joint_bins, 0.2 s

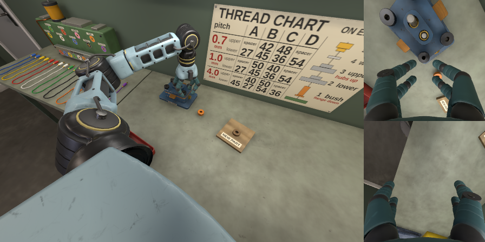R joints 168 50 -147 116 -47 87 172, 375 -249 270, -1 0 -100, 66 75 -1, 112, tips 19 -66 131, 19 66 131, -19 66 131, -19 -66 131. L joints 54 72 -45 101 -98 102 1, 451 398 106, 0 0 -100, 92 -39 0, 30, tips 19 23 131, 19 -23 131, -19 -24 131, -19 24 131. Torso joints 683. Base. Head 47 52. Camera 104 55 515, 42 44 -79, 73 -68 0

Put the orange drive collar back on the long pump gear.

128 128 128 128 128 128 128 255 128 128 128 128 128 128 128 128 128 128 128 128 131 113 124 134 122 132 145 53 128 126 128 128 130 127 128 130 127 128 125 127 128 128 128 128 128 128
